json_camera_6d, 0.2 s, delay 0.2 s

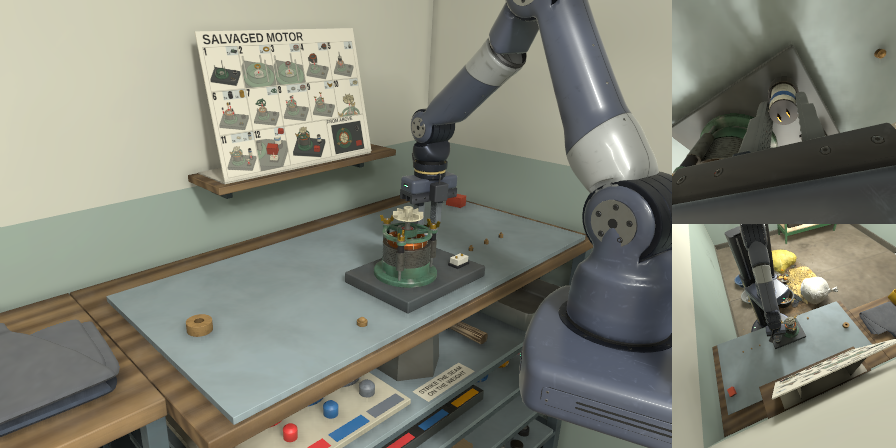R 192 13 1182, 0 93 36, 90 -16 41, 28. Base. Camera 514, 0 -94 -35
{"arm": {"position": [0.192, 0.013, 1.182], "rotation": [-0.443, -0.320, 0.838, 0.897, -0.160, 0.413], "gripper": 0.028}, "base": [0.000, 0.000, 0.000]}

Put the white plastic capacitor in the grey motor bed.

{"arm": {"position": [0.192, 0.014, 1.182], "rotation": [-0.443, -0.320, 0.838, 0.897, -0.160, 0.412], "gripper": 0.043}, "base": [0.000, 0.000, 0.000]}
